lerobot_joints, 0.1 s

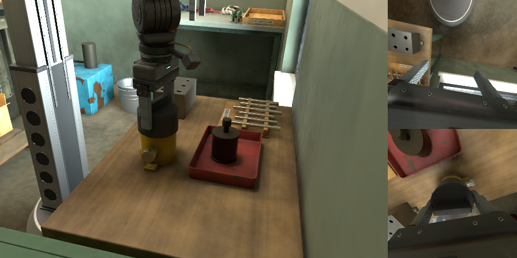R joints 90 49 -118 94 -62 -2 -39, 504 -403 108, 0 0 -100, -12 -99 0, 87. L joints 104 17 -108 117 -72 5 -171, 442 118 242, 0 0 -100, 0 100 0, 110. Torso joints 883. Camera 738 -982 403, -23 85 -47, 96 27 4
{"right_j1.pos": 89.9, "right_j2.pos": 49.2, "right_j3.pos": -117.7, "right_j4.pos": 93.8, "right_j5.pos": -62.1, "right_j6.pos": -1.7, "right_j7.pos": -39.3, "right_grip.pos": 79, "left_j1.pos": 103.7, "left_j2.pos": 17.1, "left_j3.pos": -107.9, "left_j4.pos": 117.3, "left_j5.pos": -71.8, "left_j6.pos": 5.5, "left_j7.pos": -170.9, "left_grip.pos": 100, "t1.pos": 882.6}

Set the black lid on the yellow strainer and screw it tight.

{"right_j1.pos": 89.1, "right_j2.pos": 49.5, "right_j3.pos": -116.2, "right_j4.pos": 93.6, "right_j5.pos": -63.0, "right_j6.pos": -2.2, "right_j7.pos": -17.6, "right_grip.pos": 66, "left_j1.pos": 103.8, "left_j2.pos": 17.1, "left_j3.pos": -107.9, "left_j4.pos": 117.3, "left_j5.pos": -71.8, "left_j6.pos": 5.5, "left_j7.pos": -170.9, "left_grip.pos": 100, "t1.pos": 882.4}
